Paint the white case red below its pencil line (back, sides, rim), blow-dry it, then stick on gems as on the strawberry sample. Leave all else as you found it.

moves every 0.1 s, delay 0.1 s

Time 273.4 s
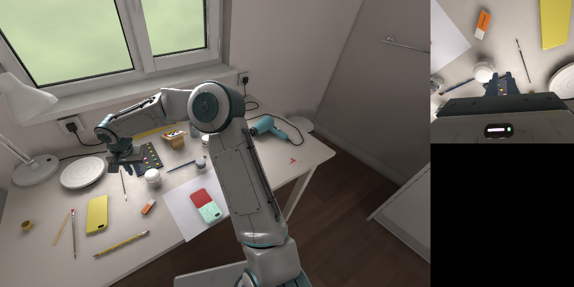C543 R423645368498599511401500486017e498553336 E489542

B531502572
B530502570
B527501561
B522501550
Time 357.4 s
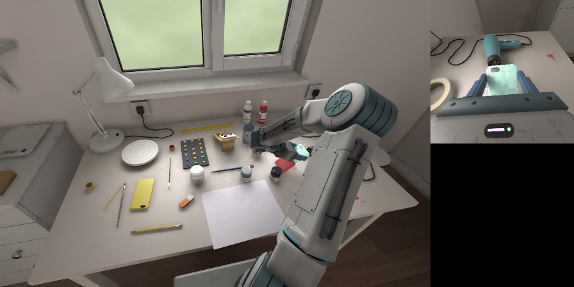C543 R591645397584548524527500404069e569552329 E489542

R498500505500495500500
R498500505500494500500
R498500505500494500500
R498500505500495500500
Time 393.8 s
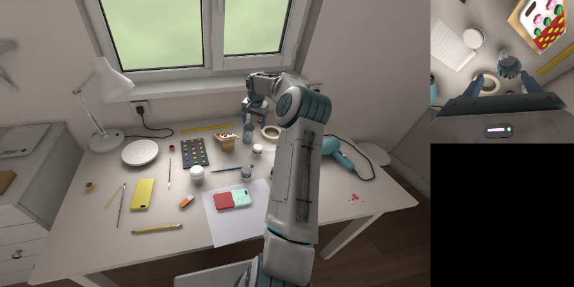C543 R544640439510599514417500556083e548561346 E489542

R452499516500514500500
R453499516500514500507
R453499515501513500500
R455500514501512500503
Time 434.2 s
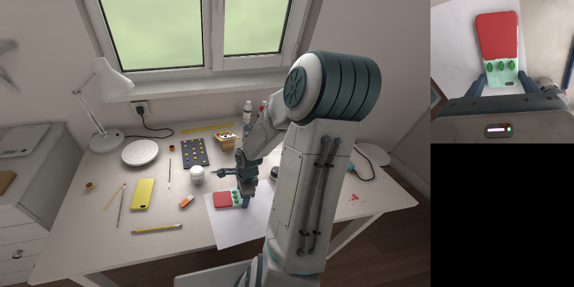C543 R527667355500600500489500599075e539532313 E489542

hold
R500500500500500500496
hold
R500501500500500500496
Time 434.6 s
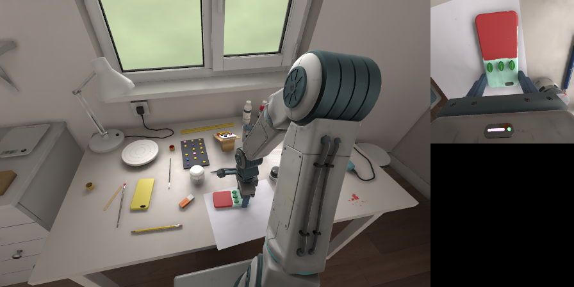C543 R527667355500600500489500599069e539532313 E489542

hold
hold
hold
R501496500e505499496
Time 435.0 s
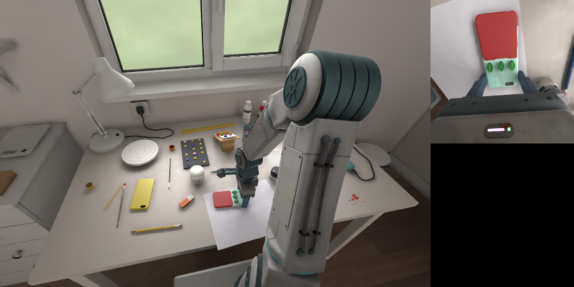C543 R527667355500600500489500599069e539532313 E489542

R503490500
R511483501
R521479503500499500500
R534479505
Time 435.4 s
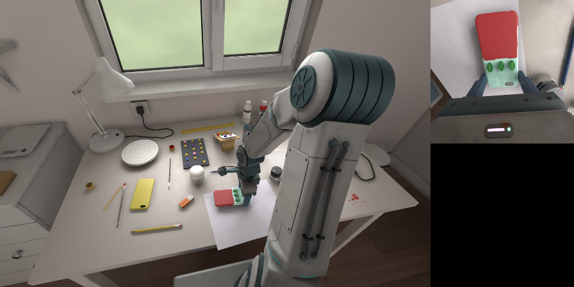C543 R528663355500600501489500599069e541530310 E489542

R542481506500498500500
R546482506
R547482506500498500500
R548484506
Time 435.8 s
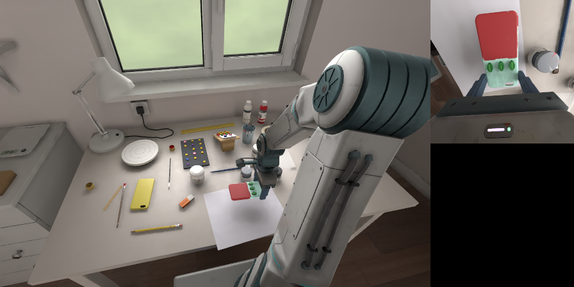C543 R545655357500600501487499599069e546528302 E489542

R550487506500499500500
R552493507500498500500e522505499
R553499507
R552506507500498500500
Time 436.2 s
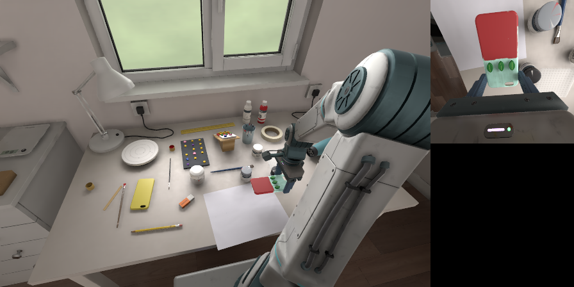C543 R568650360500600501484499599069e555529300 E489542

R549511507
R547515507500498499500
R543519506
R532523504
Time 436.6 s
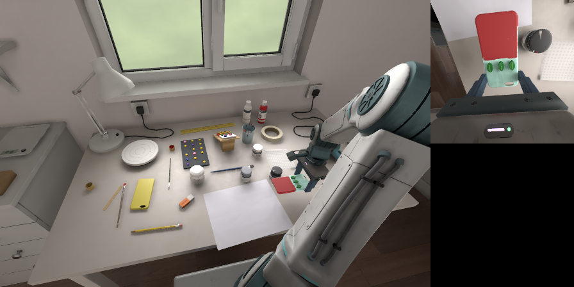C543 R586654363500600500482500598069e564534303 E489542

R519526502e522516511
R508524501
R503520501
R500513500
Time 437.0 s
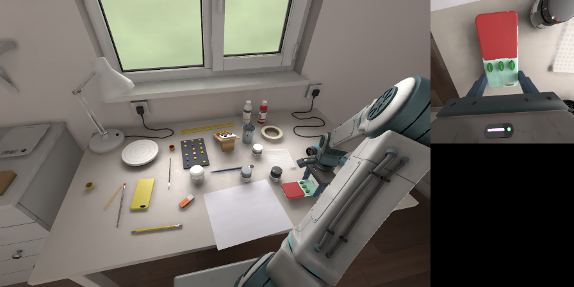C543 R596664364500600500481500598069e573540308 E489542

R499507500
hold
hold
hold
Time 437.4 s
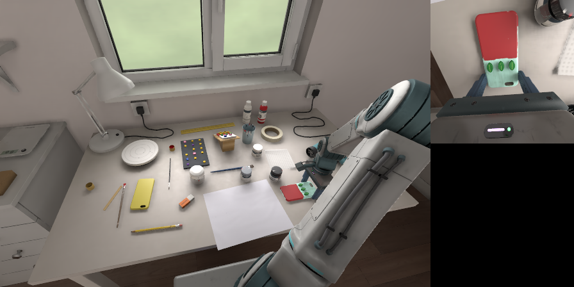C543 R596667364500600500481500598069e574542310 E489542

R500502500
hold
R500503500
hold
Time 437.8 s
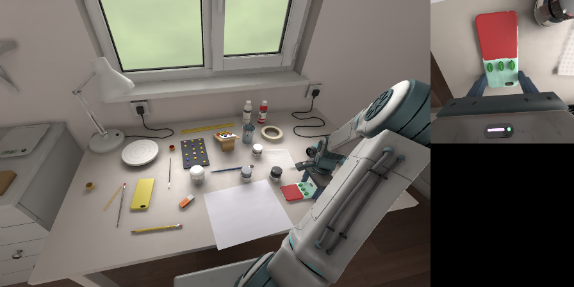C543 R596667364500600500481500598069e574542310 E489542

hold
R500503500500500500510
R500503500500500500508
hold
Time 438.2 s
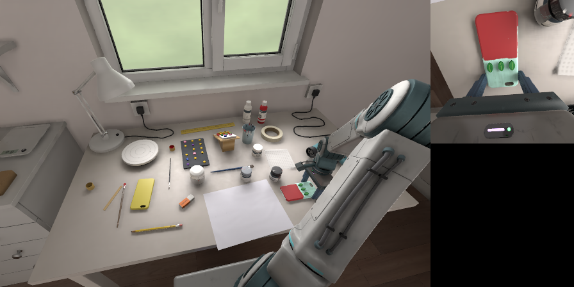C543 R596667364500600500481500598079e574542310 E489542

hold
R500502499500500500509
hold
R500502500
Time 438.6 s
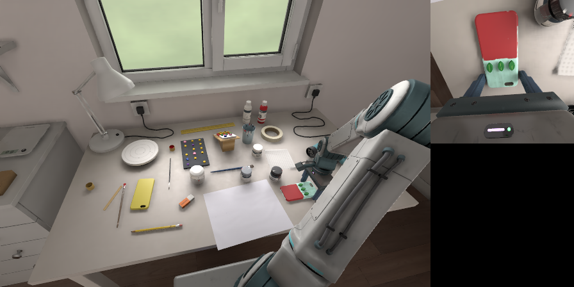C543 R596667364500600500481500598086e574542310 E489542

hold
R499497500
R498487499
R493472498
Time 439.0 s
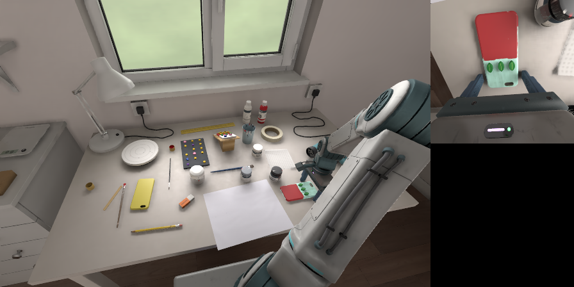C543 R596666364500600500481500598086e573541309 E489542

R484459496
R478459496
R480468496
R487481498
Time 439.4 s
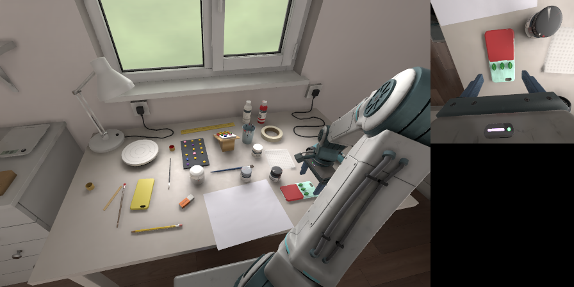C543 R590651362501600501481499598086e563532301 E489542

R494492499
hold
hold
hold
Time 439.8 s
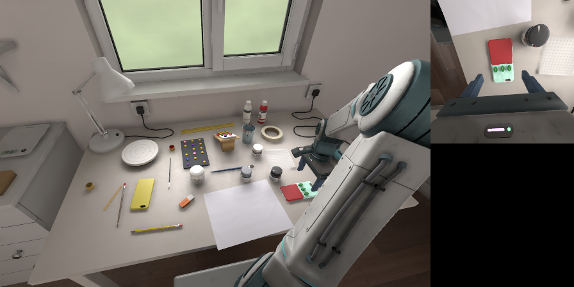C543 R587648362501600500481500598086e561531300 E489542

hold
hold
hold
R492500503500500500497
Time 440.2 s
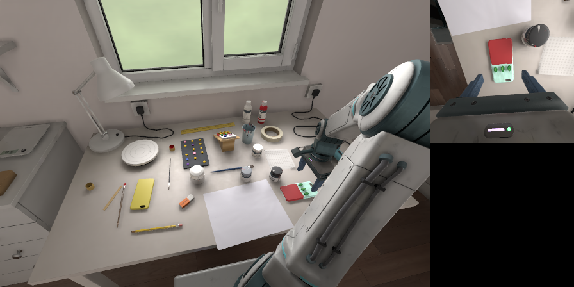C543 R587648362500600500481500598086e561531300 E489542

R483501507500500500490
R469501512
R460501516500500500493e490500508
R454501519
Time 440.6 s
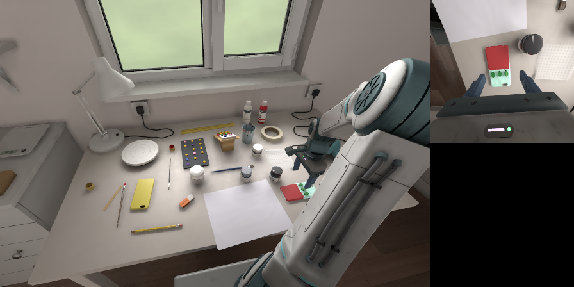C543 R580648365500600500481500598076e559531302 E489542

R453501519500500500493
R452501519
R452501519500500500493
R453502519
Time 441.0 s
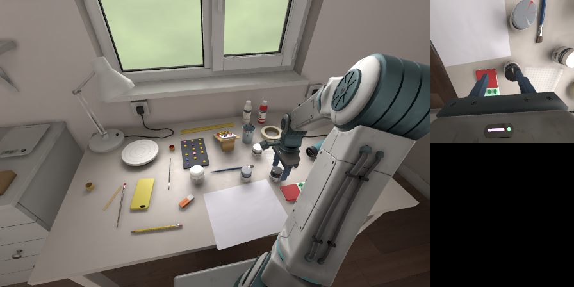C543 R561648373501600500481500598063e554531307 E489542

R453502519500500501494
R453501518e489506517
R453501519500500500493e489507518
R453502519
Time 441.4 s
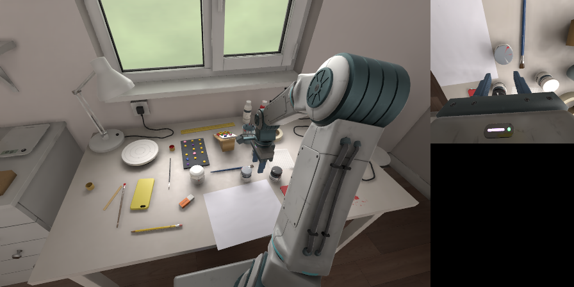C543 R541649380500600500481500598050e548533314 E489542

R453502519500500500493
R453504519
R453506519501500500493
R453510519
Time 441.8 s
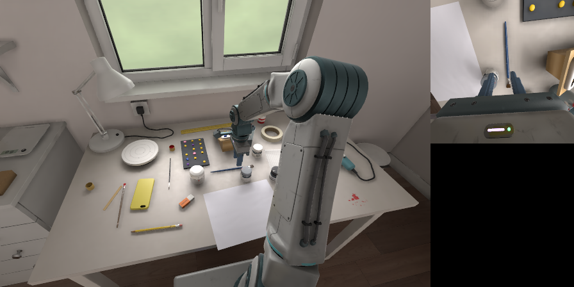C543 R521650389501600500481500598036e541537322 E489542

R453513519500500501493
R454514519
R456514518e481520524
R465510513e484517518
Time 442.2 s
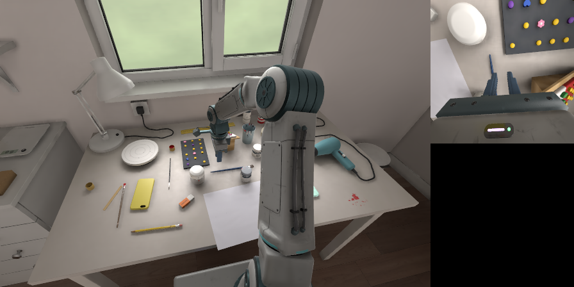C543 R499656397500600500481500598022e530546335 E489542

R476507509e488512512
R488503505501500500500e493506505
R496501502501500500497e498501502
hold
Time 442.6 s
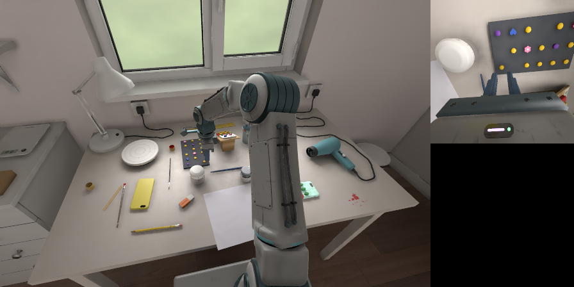C543 R490658401500600500481500598022e527550338 E489542

hold
hold
hold
R499503499
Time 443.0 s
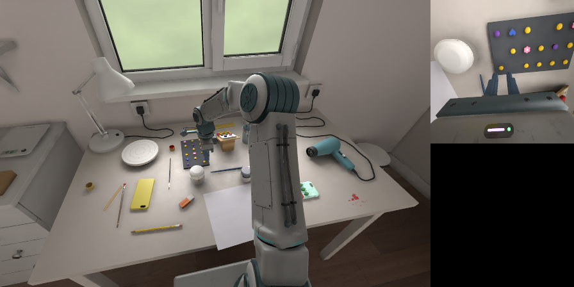C543 R490659401500600500482500598019e527550338 E489542

R498508498
R497513498
R497515498
R498513499
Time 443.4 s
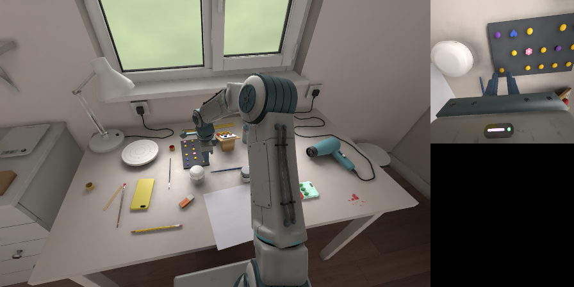C543 R489662400500600500482500598019e526551340 E489542

R499509500
R500506500
R500504500
hold
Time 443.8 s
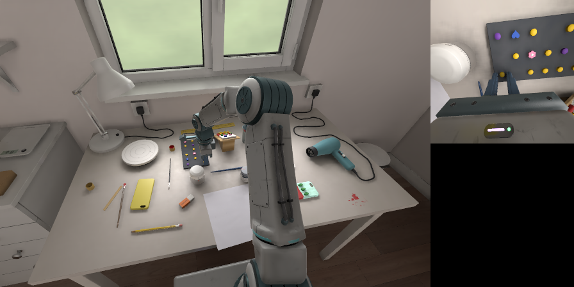C543 R489665400500600501482499598019e525552341 E489542

hold
R500503500
R500502500
R500500500
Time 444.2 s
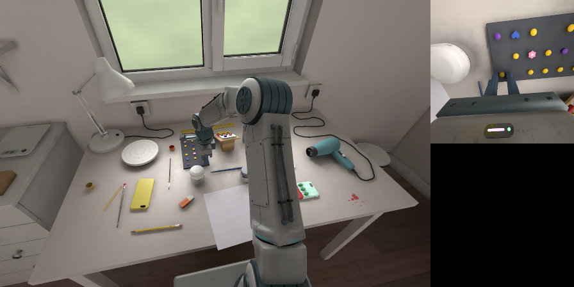C543 R489665400500600500482500598019e525552341 E489542

R500499500500500500491
hold
hold
R500499500
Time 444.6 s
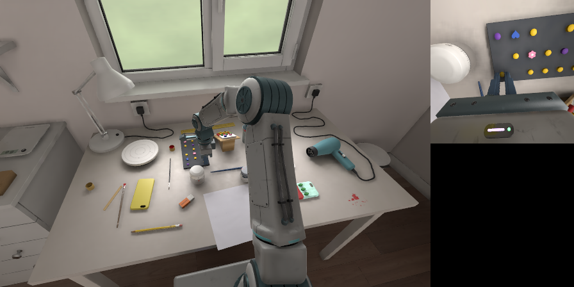C543 R489665400500600500482500598011e525552341 E489542

R500499500500500500495
R500499500500500500495
R500500500500500500495
hold
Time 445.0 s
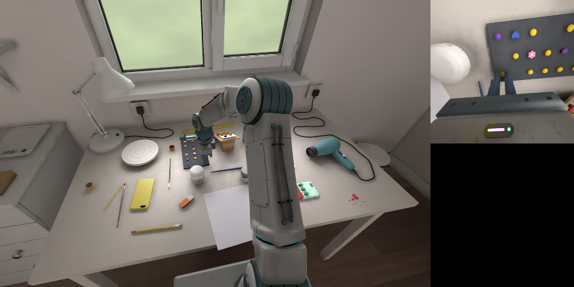C543 R489665400500600500482500598010e525552341 E489542

hold
hold
R501495499
R504490498
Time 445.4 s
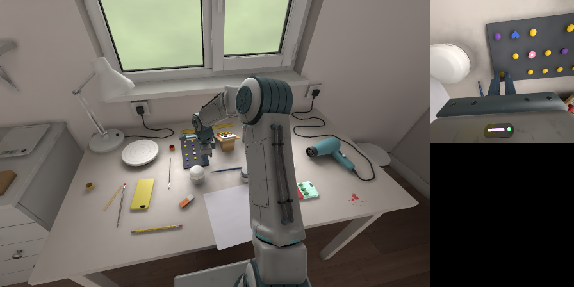C543 R489665400500600500482500598010e525552341 E489542

R514485493
R525483487
R536482481
R543483477
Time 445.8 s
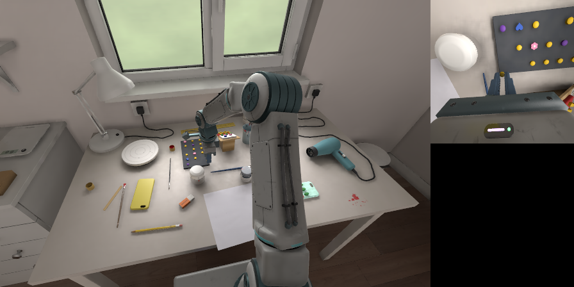C543 R496659396500600501482499598010e531545333 E489542

R546484476e525479471
R547484476e524481471
R547487476
R546490476
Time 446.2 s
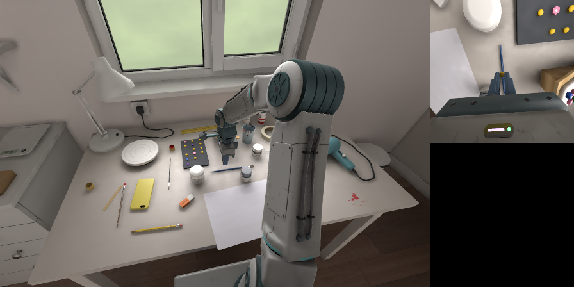C543 R513652388500600501482499598010e538538324 E489542

R545495476
R546498476
R546502476
R546504476
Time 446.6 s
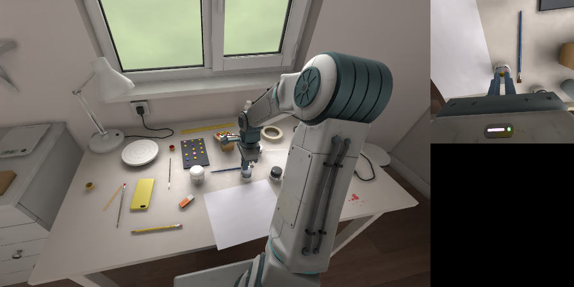C543 R532650378500600501482499598010e544532313 E489542

R547508476
R547511476e518499488
R546513476
R545514476
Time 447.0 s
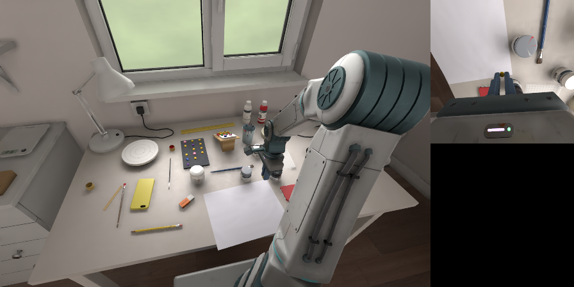C543 R552653367500600501482499598010e550530306 E489542

R543515478
R539515480
R527513486
R514510493
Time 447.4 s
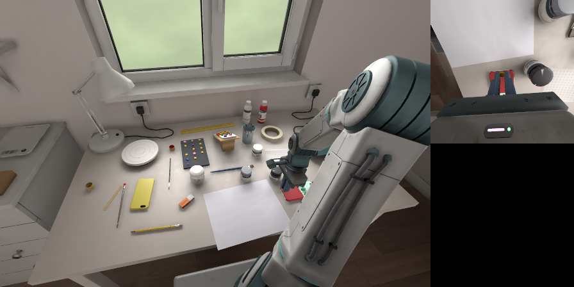C543 R570659358500600500482500598010e558532304 E489542

R505506497
hold
hold
hold
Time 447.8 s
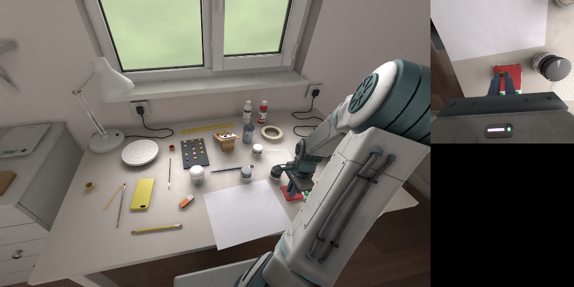C543 R573662356500600500482500598010e560533305 E489542

hold
R500502501
R500505501
R500508500
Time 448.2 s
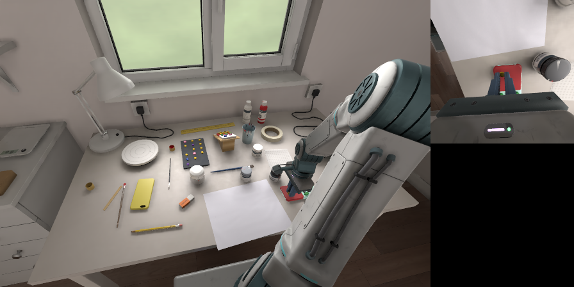C543 R573662356500600500482500598010e560533305 E489542

R499509499
R499507500
R500505501
hold
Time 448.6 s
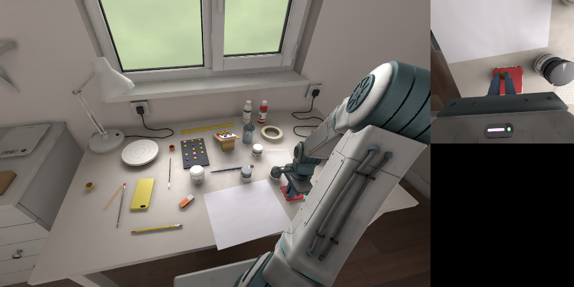C543 R573665356500600500482500598010e561534307 E489542

hold
hold
R500503501500500500507
hold
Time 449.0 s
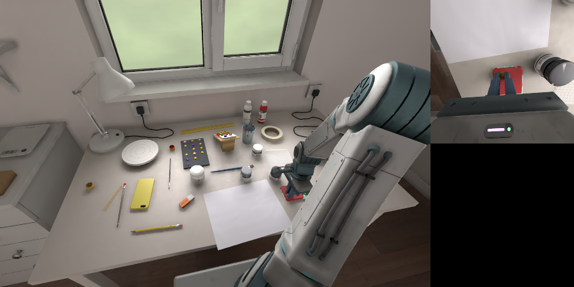C543 R573665356500600500482500598010e562534307 E489542

R500503501500500500510
R500503500500500500504
hold
hold
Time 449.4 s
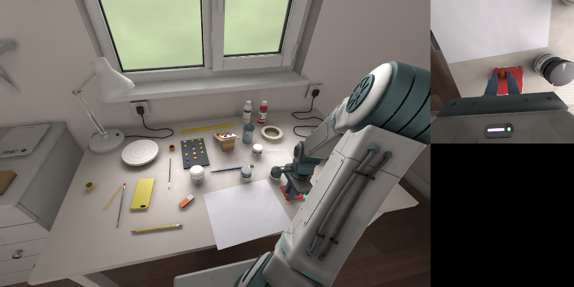C543 R573665356500600500481500598014e561534307 E489542

hold
hold
R500502500
R500500500
